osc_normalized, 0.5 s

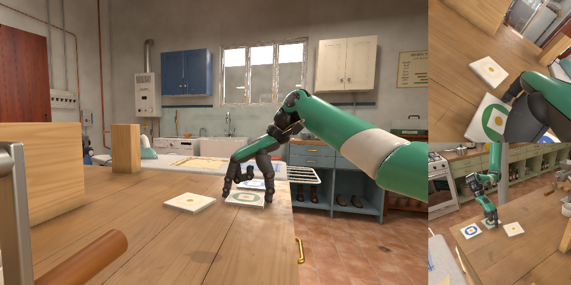R 619 38 20, 1 0 -100, 71 71 1, 64, tips 21 4 154, 22 119 156, 9 56 79. Camera 146 391 216, 88 -46 -10, -47 -88 1

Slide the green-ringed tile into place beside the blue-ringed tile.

[0.004, 0.007, 0.087, -0.003, 0.004, 0.002, -0.10, -0.011, -0.057, -0.003, 0.003, 0.057, -0.008, 0.000, 0.000, 0.000]
